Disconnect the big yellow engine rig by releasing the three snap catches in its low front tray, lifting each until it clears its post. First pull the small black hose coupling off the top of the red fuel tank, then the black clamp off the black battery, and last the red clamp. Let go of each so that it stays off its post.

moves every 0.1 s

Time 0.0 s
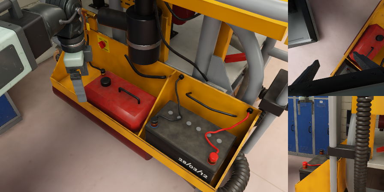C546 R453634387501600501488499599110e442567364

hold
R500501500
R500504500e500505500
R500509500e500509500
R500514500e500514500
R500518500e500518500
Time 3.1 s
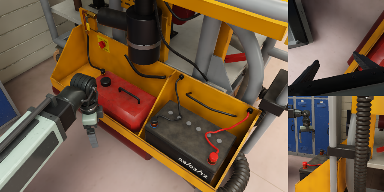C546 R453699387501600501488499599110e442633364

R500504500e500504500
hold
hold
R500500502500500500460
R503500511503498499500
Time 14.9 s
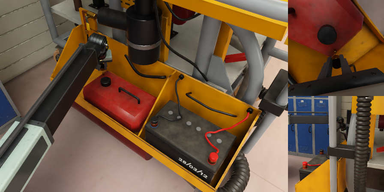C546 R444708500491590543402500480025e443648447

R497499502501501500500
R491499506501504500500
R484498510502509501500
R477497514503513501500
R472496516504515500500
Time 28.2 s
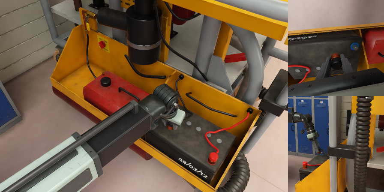C546 R529697397517594530413500550031e500635360

R500502500e500503499
R500509500e500510499
R500517500e500517499
R500521500e500521500
R500521500e500521499
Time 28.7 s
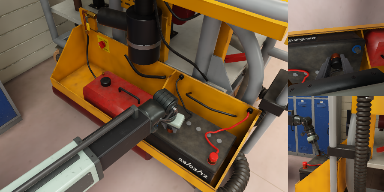C546 R529703397517594530413500550031e500641360

R500515500e500516499
R500506500e500507499
Re500501500
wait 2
R500500500500500500535
hold
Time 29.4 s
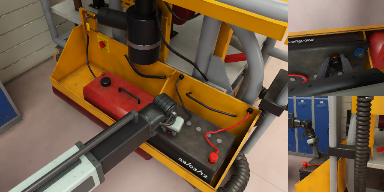C546 R529708397517594530413500550031e500645360

hold
hold
hold
hold
hold
hold
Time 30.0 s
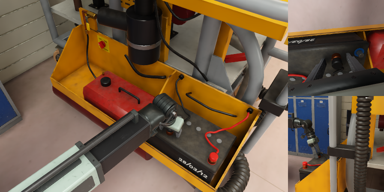C546 R529708397517594530413500550066e500645360

R496500492501500500500
R492499484501500499500
R494498478502501499500
R500498475502502499500
R508498472501503499500
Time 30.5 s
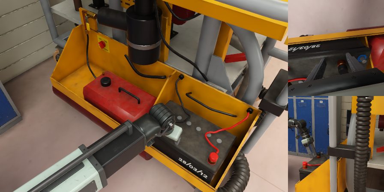C546 R528707388519593532414500551066e496645350

R515498471501505499500
R524498468501507499500
R530498466501508499500
R535499465500509500500
R537500467499510500500
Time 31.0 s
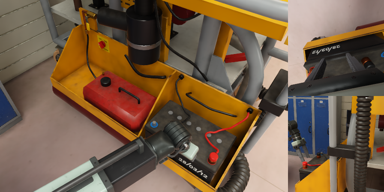C546 R544707368525592531423500564066e505645335

R537501473499509500500
R534501479499506501500
R530501486499505501500
R527501494499504500500
R524502501498503500500
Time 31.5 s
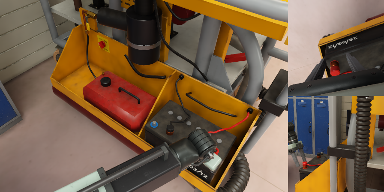C546 R561707361526593527430499571066e520645330

R521502507498501501500
R516501510
R512500510
R506500506500501500500
R502500502
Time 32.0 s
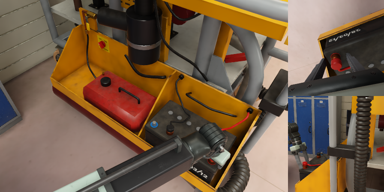C546 R568708365525594525431500572066e529645335

R500499500500500500500
hold
R500500500500500500460
R500500500500500500460
R500500500500500500460
hold
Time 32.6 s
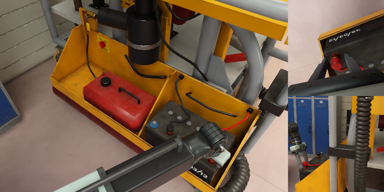C546 R568708364525594525431500572055e529645335

R500500500500500500460
R500500501500500500469
hold
hold
hold
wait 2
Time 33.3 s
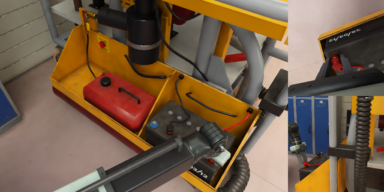C546 R568708364525594524431500572031e529645335

hold
R500498501
R500491501e499491500
R499482500e499483500
R500478500e499479499
R500478500e499479499
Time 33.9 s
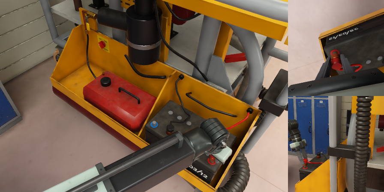C546 R568703365525594524431500572031e529639336

R500485500e499486499
hold
hold
R497500504500503499500
R492499508500506499500
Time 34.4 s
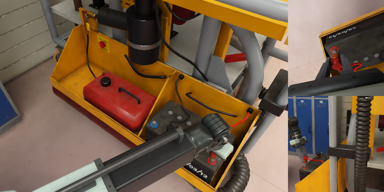C546 R568698365525594524431500573031e528635337

R488499511500510500500
R485500514501513500500
R483500517500514500500
R483499517500514500500
R484499515500513500500
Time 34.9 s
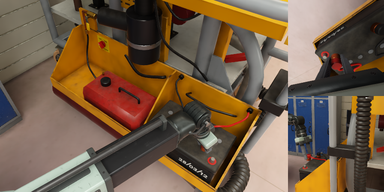C546 R559698373531593517451500587031e518635347

R486500513500510500500
R490500509501507500500
R494499506501505500500
hold
R499500501
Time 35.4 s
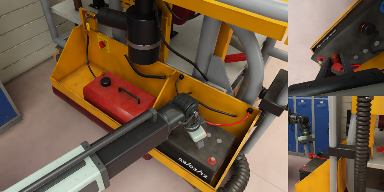C546 R554698378533593514463499593031e512635353

R500500500500500500500
hold
hold
R500505500e499506501
R500513500e499514501
R500520500e499519501
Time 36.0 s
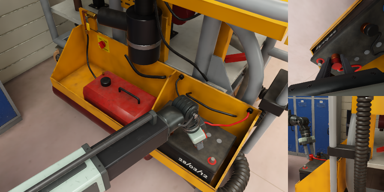C546 R554700378533593514463500593031e512638353

R500521500e499521501
R500518500e499519501
R500511500e499511501
hold
hold
R500499500
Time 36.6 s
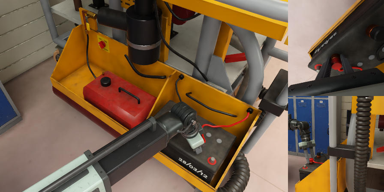C546 R554708378533593514463500593031e512645353

hold
R500499500500500500535
hold
hold
hold
hold
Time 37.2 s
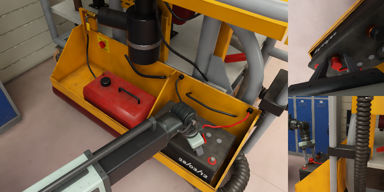C546 R554708378533593514463500593052e512645353

hold
hold
hold
R491500496
R481500492
R476500488500499500500
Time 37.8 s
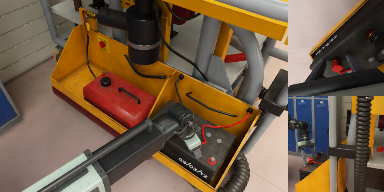C546 R550708376533593514463499593066e508645351

R475500485499497500500
R473500480499495500500
R472500476500493500500
R473500474500493500500
R476501474500493500500
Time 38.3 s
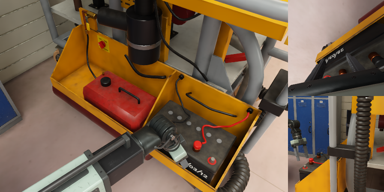C546 R537708366532593516455500589066e494645337

R483501480500495501500
R489501486
R495500493499499500500
hold
hold
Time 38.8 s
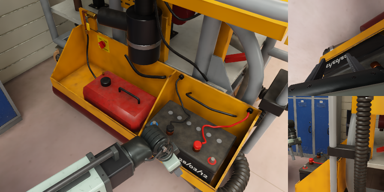C546 R530708358531593518449501586066e489645330

hold
hold
hold
hold
hold
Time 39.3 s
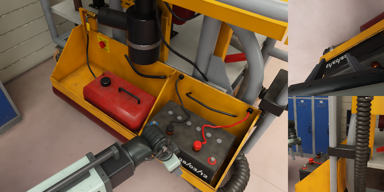C546 R530708358531593518449501586066e489645330

hold
hold
hold
hold
hold
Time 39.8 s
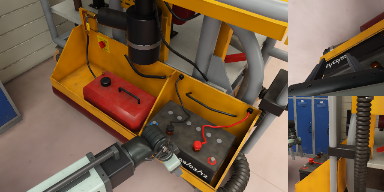C546 R530708358531593518449501586066e489645330

done
